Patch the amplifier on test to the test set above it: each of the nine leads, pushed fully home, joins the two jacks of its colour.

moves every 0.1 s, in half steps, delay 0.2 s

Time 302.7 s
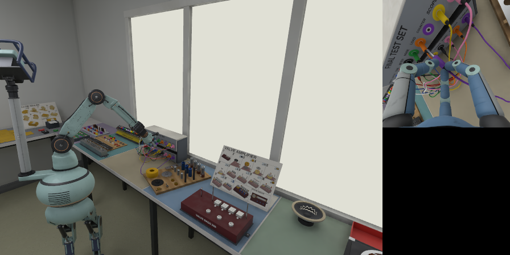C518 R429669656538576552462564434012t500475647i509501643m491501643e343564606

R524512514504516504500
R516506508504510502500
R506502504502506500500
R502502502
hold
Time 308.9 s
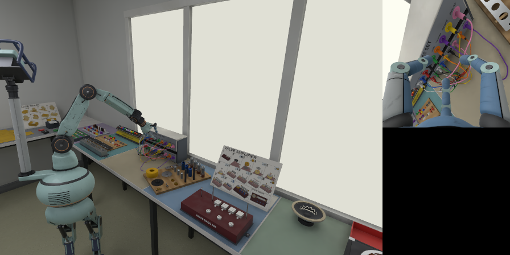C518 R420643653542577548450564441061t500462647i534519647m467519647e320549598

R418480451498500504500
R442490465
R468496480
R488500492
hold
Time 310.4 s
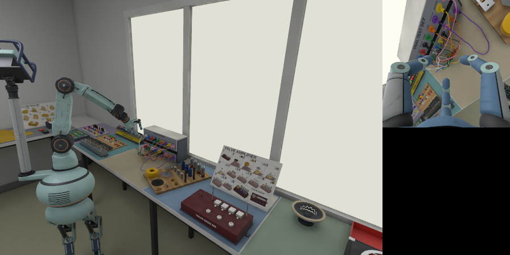C518 R398636640541578547449562441061t500462647i534519647m467519647e301543590

hold
hold
hold
hold
hold
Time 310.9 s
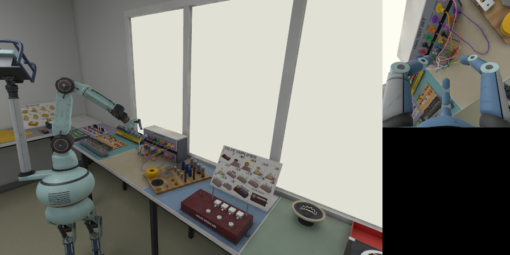C518 R398636640541578547449562441061t500462647i534519647m467519647e301543590

done
